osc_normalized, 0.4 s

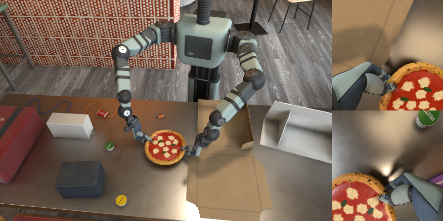R 566 -117 38, 2 91 -42, 0 -42 -91, 0, tips 12 30 106, 17 43 105, 4 43 106, -11 39 103. L 569 63 42, 0 -91 -42, -1 -42 91, 0, tips 12 -30 105, 17 -42 105, 3 -42 106, -11 -38 102. Base. Camera 1238 262 1016, -65 -27 -71, -35 94 -4

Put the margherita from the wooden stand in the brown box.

[-0.001, 0.014, 0.089, -0.146, 0.013, 0.001, 1.00, 0.000, 0.000, 0.000, 0.000, 0.000, 0.000, 0.000, 0.000, 0.000, 0.000, 0.000, 0.000, 0.003, -0.013, 0.088, 0.148, -0.001, 0.000, 1.00, 0.000, 0.000, 0.000, 0.000, 0.000, 0.000, 0.000, 0.000, 0.000, 0.000, 0.000, 0.000, 0.000, 0.000, 0.000]
